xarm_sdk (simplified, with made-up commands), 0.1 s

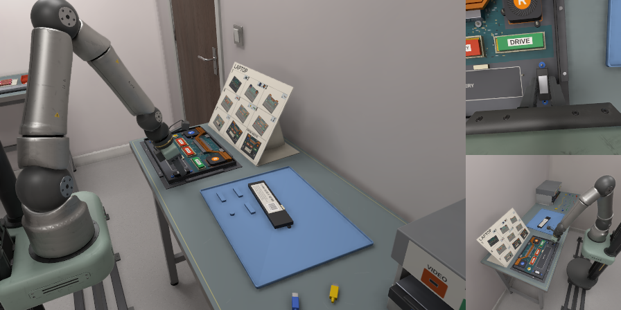R 411 214 28, 34 0 -94, 1 -100 0, 19. Base. Camera 166 -793 648, 35 80 -49, 90 -43 -5
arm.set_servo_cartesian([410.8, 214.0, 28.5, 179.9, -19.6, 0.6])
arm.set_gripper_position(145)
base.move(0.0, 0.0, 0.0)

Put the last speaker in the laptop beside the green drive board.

arm.set_servo_cartesian([410.7, 214.0, 27.5, 179.9, -19.6, 0.6])
arm.set_gripper_position(84)
base.move(0.0, -0.1, 0.0)
